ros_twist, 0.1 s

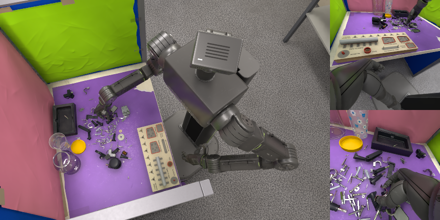R 379 -295 21, -1 45 -89, 59 -72 -37, 12, tips 13 21 105, 13 55 106, 5 36 58, -8 34 51, -18 33 46. L 120 127 41, -48 -49 -73, -88 30 38, 81, tips 13 10 103, 18 -89 104, 3 -90 105, -11 -90 102, -24 -88 86. Base. Camera 457 249 1385, -25 -26 -93, -79 61 4

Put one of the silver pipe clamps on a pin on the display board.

right_twist: {linear: {x: 0.001, y: 0.000, z: 0.009}, angular: {x: 0.00, y: 0.00, z: 0.00}}
right_gripper: {position: 0.000}
right_thumb: {thumb_x: 0.000, thumb_y: 0.000, thumb_z: 0.000}
right_index: {index_x: 0.000, index_y: 0.000, index_z: 0.000}
right_middle: {middle_x: 0.000, middle_y: 0.000, middle_z: 0.000}
right_ring: {ring_x: 0.000, ring_y: 0.000, ring_z: 0.000}
right_little: {little_x: 0.000, little_y: 0.000, little_z: 0.000}
left_twist: {linear: {x: 0.000, y: 0.000, z: 0.000}, angular: {x: 0.00, y: 0.00, z: 0.00}}
left_gripper: {position: 0.081}
left_thumb: {thumb_x: 0.000, thumb_y: 0.000, thumb_z: 0.000}
left_index: {index_x: 0.000, index_y: 0.000, index_z: 0.000}
left_middle: {middle_x: 0.000, middle_y: 0.000, middle_z: 0.000}
left_ring: {ring_x: 0.000, ring_y: 0.000, ring_z: 0.000}
left_little: {little_x: 0.000, little_y: 0.000, little_z: 0.000}
cmd_vel: {linear: {x: 0.000, y: 0.000}, angular: {z: 0.00}}
